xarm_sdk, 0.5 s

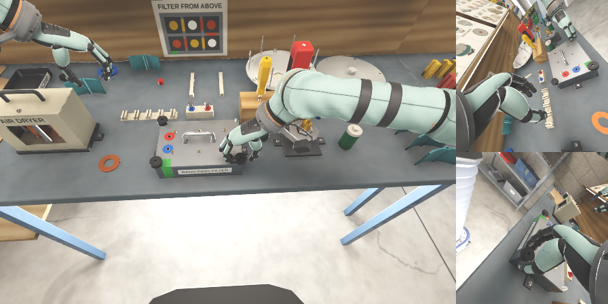R 439 -50 919, 0 0 -100, 4 100 0, 35, tips 13 15 104, 20 63 105, 5 63 105. L 563 261 1053, 0 0 -100, -45 89 1, 40, tips 13 -13 105, 20 -66 105, 5 -66 105. Base. Head -3 46. Camera 145 -3 1347, 59 -3 -81, -5 -100 1
right.set_servo_cartesian([438.8, -50.3, 918.8, -180.0, -0.2, 177.4])
right.set_gripper_position(371)
right.move_thumb(12.5, 15.4, 104.2)
right.move_index(19.8, 63.0, 105.0)
right.move_middle(5.0, 63.3, 105.2)
left.set_servo_cartesian([563.1, 261.4, 1053.3, 179.7, -0.2, -153.5])
left.set_gripper_position(423)
left.move_thumb(13.2, -13.0, 104.7)
left.move_index(19.6, -65.7, 105.1)
left.move_middle(5.2, -65.8, 105.2)
base.move(0.0, 0.0, 0.0)
head.move(-2.8, 45.9)

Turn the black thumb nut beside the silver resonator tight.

right.set_servo_cartesian([439.2, -49.5, 918.4, -180.0, -0.2, 180.7])
right.set_gripper_position(276)
right.move_thumb(12.6, 20.4, 104.2)
right.move_index(19.8, 59.0, 105.0)
right.move_middle(5.0, 58.3, 105.2)
left.set_servo_cartesian([563.1, 261.6, 1053.1, 179.6, -0.2, -153.5])
left.set_gripper_position(429)
left.move_thumb(13.4, -12.9, 104.6)
left.move_index(19.6, -65.9, 105.1)
left.move_middle(4.6, -66.7, 105.1)
base.move(0.1, 0.0, 0.0)
